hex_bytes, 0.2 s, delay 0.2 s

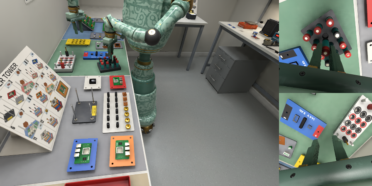R -381 406 1072, 5 100 -2, -58 1 -82, 32. L -158 514 999, 0 100 0, -37 0 -93, 17. Base. Camera 1488, 6 65 76, 100 -9 0

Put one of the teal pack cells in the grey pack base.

9DA807883826AAA7F1B688AB8AA71E88C534801E55800800800
